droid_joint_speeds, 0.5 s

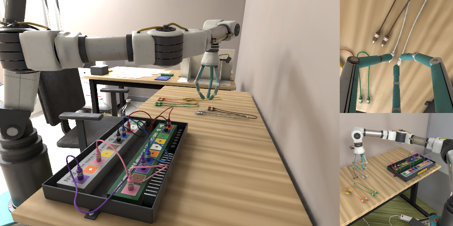R joints 107 25 -78 49 -97 100 -16, 766 -168 84, 0 0 -100, -77 -63 0, 22, tips 0 -17 199, 15 9 200, -15 9 200. Torso joints 152. Base. Camera 186 -887 346, 44 82 -36, 89 -46 2

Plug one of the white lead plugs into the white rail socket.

[-0.02, -0.19, -0.02, -0.30, -0.04, -0.06, -0.08, 0.87, 0.000, 0.000, 0.000, 0.000, 0.000, 0.000, 0.000, 0.000, 0.000, 0.000, 0.000, 0.000, 0.000]
